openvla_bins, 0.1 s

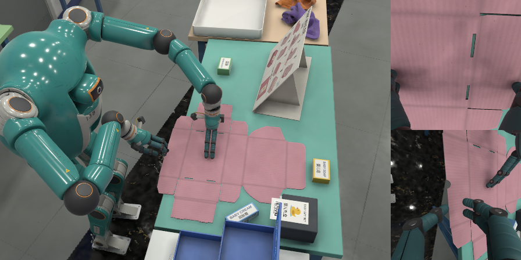R -133 80 1389, 58 46 67, 81 -24 -53, 25, tips 0 -22 145, 12 21 146, -12 21 146. L 73 32 1496, 7 67 74, 19 -74 65, 126, tips 0 102 125, 12 -103 128, -12 -102 128. Base. Camera 1139, -6 -66 -75

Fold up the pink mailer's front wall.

129 133 133 128 128 128 52 128 128 128 128 128 128 128 128 128 128 128 128 128 128 128 255 128 128 129 128 128 128 128 128 128 128 128 128
